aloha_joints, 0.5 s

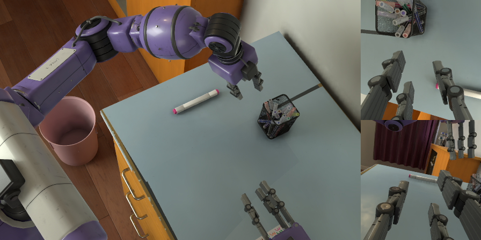R joints 87 81 -75 85 11 67 -119, 611 -145 879, 0 100 0, 100 0 0, 38. L joints 101 55 -35 91 68 -99 -25, 732 114 934, 32 -14 -94, -91 -30 -27, 38. Torso joints 280. Camera 238 -331 1949, 26 38 -89, 87 -49 5
[1.760, 0.957, -0.603, 1.586, 1.191, -1.731, -0.437, 0.30, 1.526, 1.420, -1.316, 1.480, 0.196, 1.176, -2.082, 0.30, 0.280]

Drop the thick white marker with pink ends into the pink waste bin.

[1.755, 1.020, -0.666, 1.647, 1.249, -1.789, -0.027, 0.30, 1.527, 1.420, -1.316, 1.480, 0.196, 1.176, -2.081, 0.30, 0.280]
